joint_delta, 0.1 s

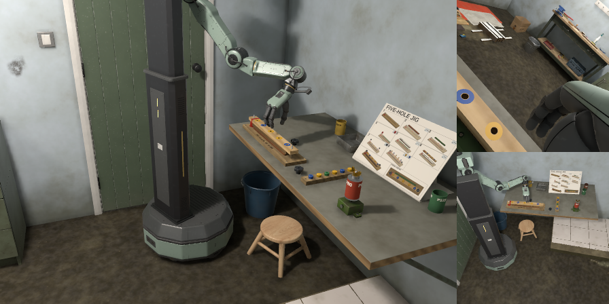R joints 71 34 56 -34 -108 111, 147 -559 127, -1 4 -100, -99 15 2, 54, tips 19 19 148, 30 92 150, 8 93 150, -13 48 80. Torso joints 813. Base. Camera -1307 -1752 854, 62 66 -43, 73 -68 2

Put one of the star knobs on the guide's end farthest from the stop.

R487476549474521427501t500500500i500500500m500500500r500500500 B500500500
